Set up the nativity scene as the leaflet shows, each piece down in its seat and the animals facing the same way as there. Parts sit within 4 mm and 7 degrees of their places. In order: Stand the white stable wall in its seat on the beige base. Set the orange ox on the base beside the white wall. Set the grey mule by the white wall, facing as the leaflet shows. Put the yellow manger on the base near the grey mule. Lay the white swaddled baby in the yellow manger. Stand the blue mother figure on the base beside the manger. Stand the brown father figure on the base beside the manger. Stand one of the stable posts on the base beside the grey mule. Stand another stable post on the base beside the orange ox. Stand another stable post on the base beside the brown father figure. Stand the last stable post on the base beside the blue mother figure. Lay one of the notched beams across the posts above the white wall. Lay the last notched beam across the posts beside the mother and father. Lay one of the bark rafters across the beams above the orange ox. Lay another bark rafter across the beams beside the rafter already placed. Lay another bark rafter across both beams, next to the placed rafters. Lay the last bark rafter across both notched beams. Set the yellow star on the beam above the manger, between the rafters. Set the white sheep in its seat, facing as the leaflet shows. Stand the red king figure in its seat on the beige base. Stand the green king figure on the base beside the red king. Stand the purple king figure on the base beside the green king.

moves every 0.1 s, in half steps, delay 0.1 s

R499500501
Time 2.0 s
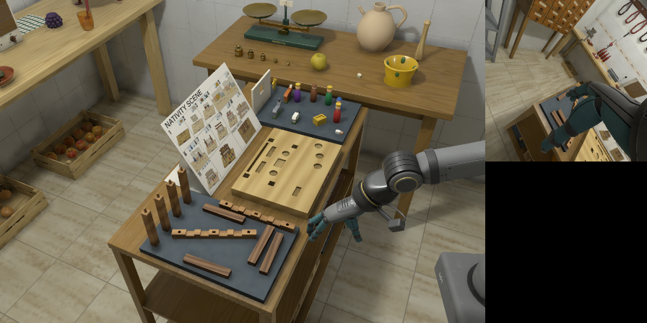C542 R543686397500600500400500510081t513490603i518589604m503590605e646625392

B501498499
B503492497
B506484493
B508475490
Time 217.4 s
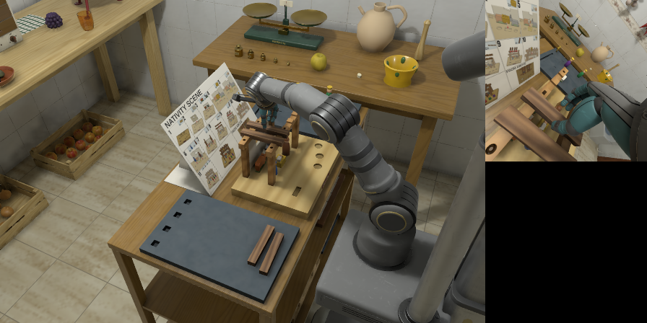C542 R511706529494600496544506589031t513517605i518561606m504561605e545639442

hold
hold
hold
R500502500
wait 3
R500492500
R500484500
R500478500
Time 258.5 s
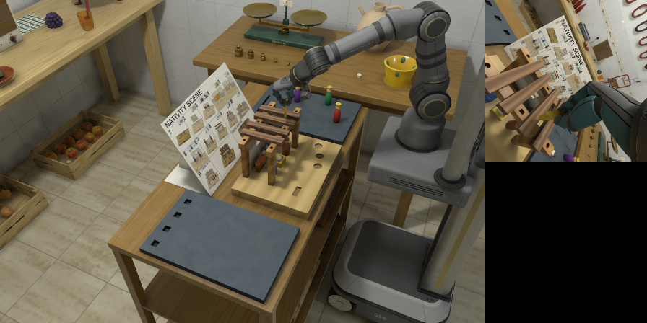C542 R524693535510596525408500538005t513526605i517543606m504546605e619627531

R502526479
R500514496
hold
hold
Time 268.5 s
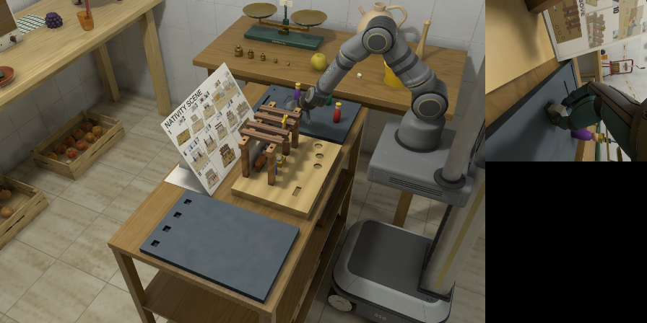C542 R540750597522586545410500544013t513525605i518551606m503550606e593643546

Ri500496499
R501496503
R502488501
R510474494
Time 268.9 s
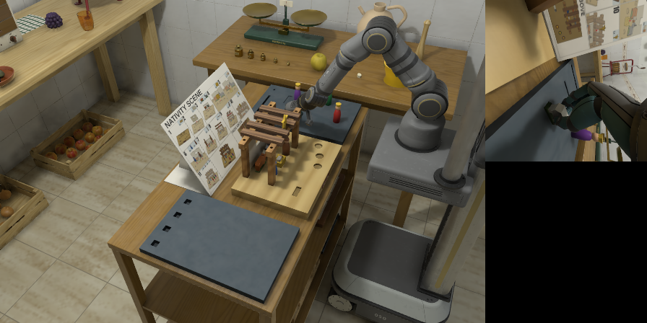C542 R540750597522586545410500544013t512526605i518551606m503552605e593643546

R521458479
R538454454
R553458423
R559470397
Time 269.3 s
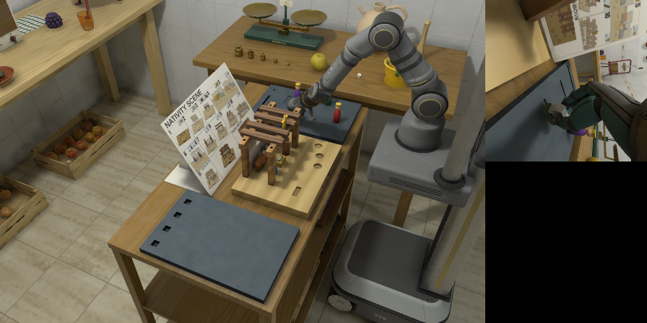C542 R543744594522587545410499544013t512526605i518551606m503552605e598638544

R555478382
R546486373
R536490371
R529494367
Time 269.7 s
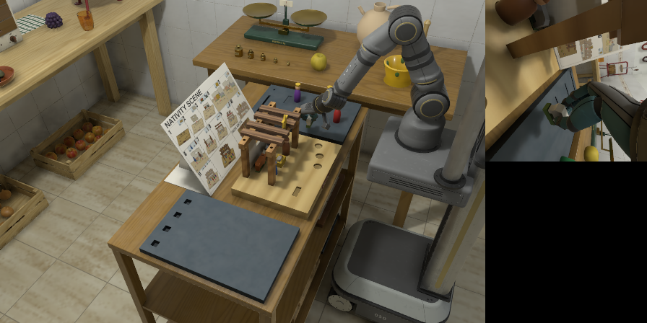C542 R552740575521587545410499544013t512526605i518551606m503552605e608631537

R521496366
R513498364
R507498363
R498498363
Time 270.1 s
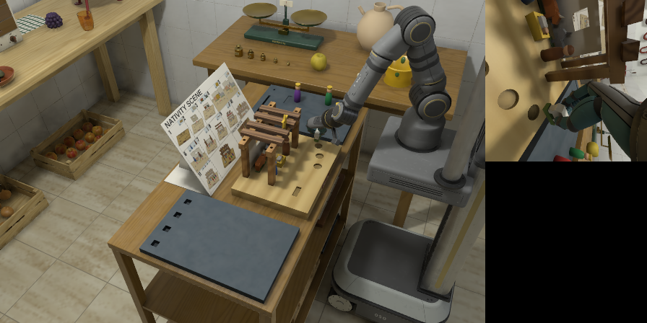C542 R557739552521586546410499544013t512526605i518551606m503552605e611630530

R491498364t502505499m500498499
R483500365
R476500366
R467500371
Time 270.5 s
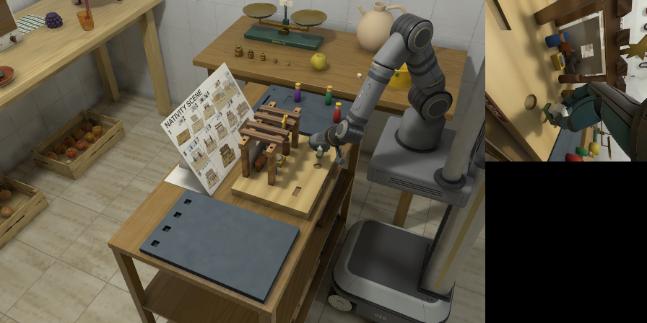C542 R556738529522586546410499544013t513526605i518551606m503552605e607632524

R457502374498500499500
R444502382
R429504390
R417508415
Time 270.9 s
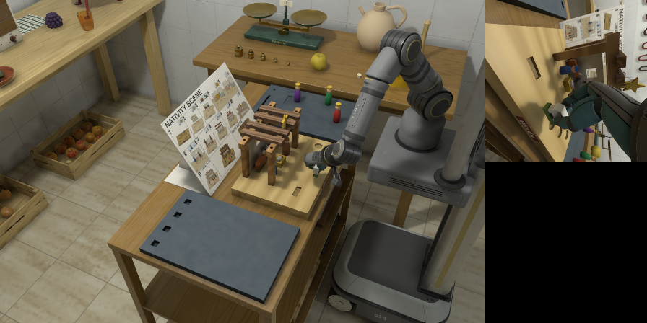C542 R549739507522586545410500545013t513526605i518551606m503552605e598639516

R410514447497500501500
R424518478
R453518495
R481514502499500502500
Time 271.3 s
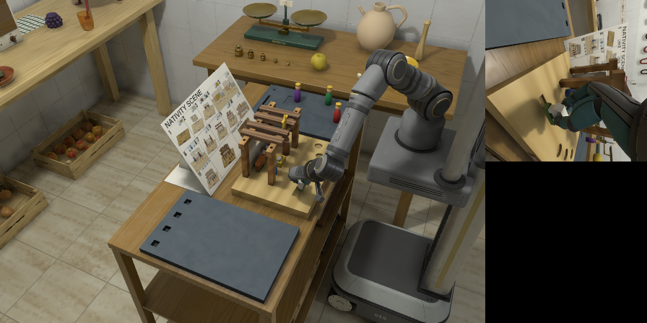C542 R535741495523586545411501545013t513526605i518551606m503552605e590650510

R496508503
hold
hold
hold
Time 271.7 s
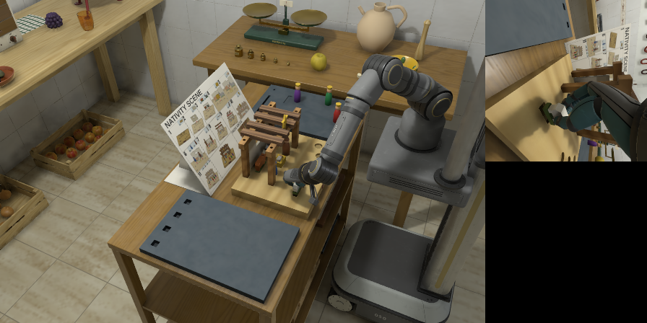C542 R533743495523587544411500545013t513526605i518551606m503552605e588652509

hold
R498502504
R498506504
R499508506
R499508506
R500508504
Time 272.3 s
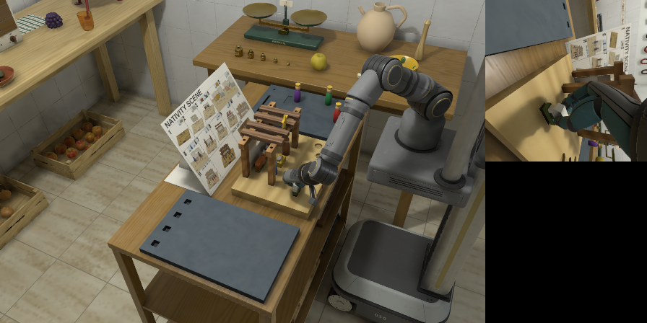C542 R532744495522587544411500545013t513526605i518551606m503552605e588652509

R498510504
R499508502
R501506503
R502504501
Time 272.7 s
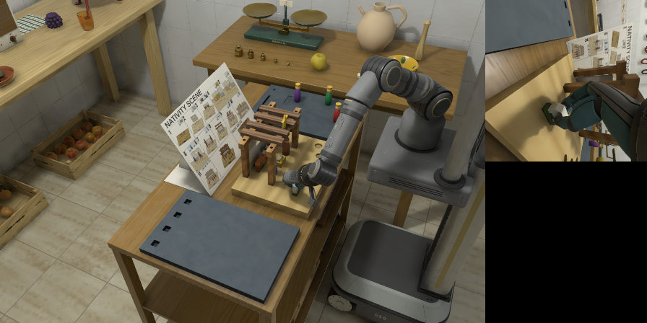C542 R532745495522587544411500545013t513526605i518551606m503552605e588653509

hold
hold
R499498502
Rt500505499m500499500
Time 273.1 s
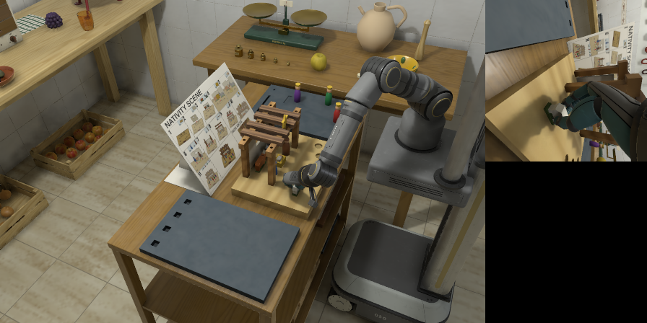C542 R532746495522587544411500545013t513526605i518551606m503552605e587653509

hold
hold
R499502502
R499504502503500499500
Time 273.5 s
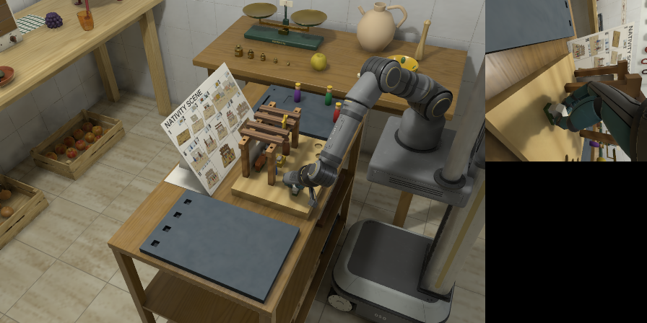C542 R532746495522587544411500545013t512526605i518551606m503552605e587653509

R500508500
R500508500504500497500
R501506503503500499500
R501502503
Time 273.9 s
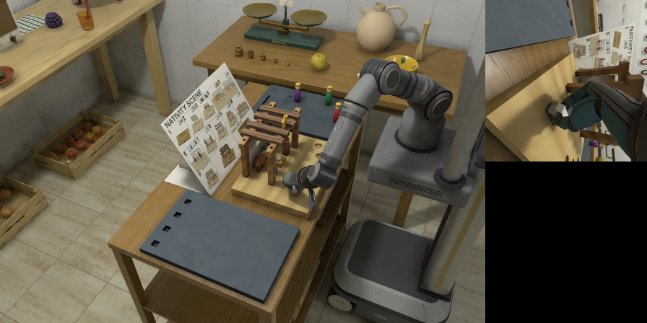C542 R532747495523586546411500545013t512526605i518551606m503552605e587654508

hold
hold
Rt500503500i500498500
Rt499500500i500499500m500499500
